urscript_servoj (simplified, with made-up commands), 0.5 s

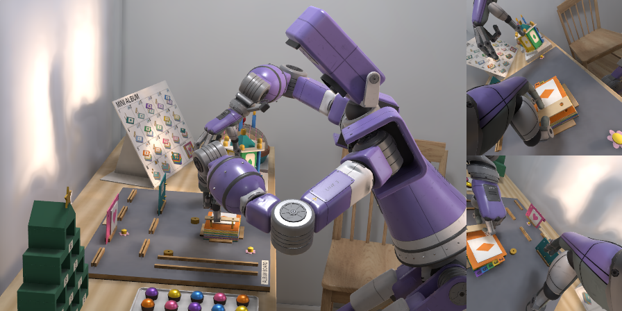R joints 138 54 -91 127 75 -70 53, 479 -104 173, 0 -1 -100, 91 43 0, 96, tips 15 -12 123, 24 106 124, 6 107 125, -10 40 66. L joints 89 47 -51 109 94 -80 -33, 462 111 66, -5 3 -100, -6 100 3, 9, tips 18 -30 106, 18 -63 108, 6 -45 63, -10 -42 56. Torso joints 329. Base. Camera 365 1854 763, 4 -96 -28, -100 -5 6
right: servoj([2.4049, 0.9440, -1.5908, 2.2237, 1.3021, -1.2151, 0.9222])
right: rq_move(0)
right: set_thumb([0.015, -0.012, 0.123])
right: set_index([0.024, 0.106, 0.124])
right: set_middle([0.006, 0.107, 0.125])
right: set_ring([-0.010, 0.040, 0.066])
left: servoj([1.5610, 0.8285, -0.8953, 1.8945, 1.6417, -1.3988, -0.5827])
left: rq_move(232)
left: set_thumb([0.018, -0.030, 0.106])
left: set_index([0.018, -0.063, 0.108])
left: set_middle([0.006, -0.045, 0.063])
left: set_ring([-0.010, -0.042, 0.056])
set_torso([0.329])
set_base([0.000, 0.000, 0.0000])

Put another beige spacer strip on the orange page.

right: servoj([2.4078, 0.9441, -1.5887, 2.2234, 1.3054, -1.2169, 0.9213])
right: set_index([0.024, 0.106, 0.125])
right: set_ring([-0.010, 0.041, 0.066])
left: servoj([1.5551, 0.8377, -0.9317, 1.8879, 1.6343, -1.3597, -0.6027])
left: rq_move(255)
left: set_thumb([0.019, -0.039, 0.103])
left: set_index([0.020, -0.055, 0.104])
set_torso([0.328])
